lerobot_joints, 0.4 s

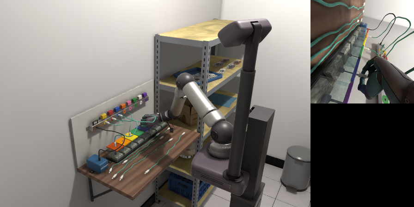R joints 25 62 -11 85 -76 -74 -34, 670 -152 964, 91 1 -41, 4 99 11, 0, tips 16 35 106, 19 55 108, 7 45 62, -10 43 56, -22 42 50. Torso joints 760. Base. Camera -328 1153 1854, 51 -76 -41, -83 -56 0
{"j1.pos": 24.5, "j2.pos": 62.2, "j3.pos": -11.5, "j4.pos": 85.0, "j5.pos": -75.7, "j6.pos": -74.3, "j7.pos": -33.8, "grip.pos": 0, "thumb_x.pos": 15.9, "thumb_y.pos": 35.0, "thumb_z.pos": 105.8, "index_x.pos": 19.0, "index_y.pos": 54.6, "index_z.pos": 107.9, "middle_x.pos": 6.6, "middle_y.pos": 45.2, "middle_z.pos": 62.3, "ring_x.pos": -9.7, "ring_y.pos": 42.6, "ring_z.pos": 55.5, "little_x.pos": -22.2, "little_y.pos": 42.3, "little_z.pos": 50.3, "t1.pos": 760.2, "forward.pos": 0.0, "left.pos": 0.0, "turn_left.pos": 0.0}

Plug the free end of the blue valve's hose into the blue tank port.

{"j1.pos": 25.7, "j2.pos": 64.3, "j3.pos": -10.8, "j4.pos": 84.0, "j5.pos": -75.3, "j6.pos": -75.9, "j7.pos": -34.0, "grip.pos": 0, "thumb_x.pos": 20.1, "thumb_y.pos": 55.9, "thumb_z.pos": 92.8, "index_x.pos": 23.2, "index_y.pos": 34.7, "index_z.pos": 93.0, "middle_x.pos": 6.6, "middle_y.pos": 45.0, "middle_z.pos": 62.6, "ring_x.pos": -9.8, "ring_y.pos": 42.4, "ring_z.pos": 55.7, "little_x.pos": -21.9, "little_y.pos": 42.3, "little_z.pos": 50.3, "t1.pos": 760.0, "forward.pos": 0.0, "left.pos": 0.0, "turn_left.pos": 0.0}
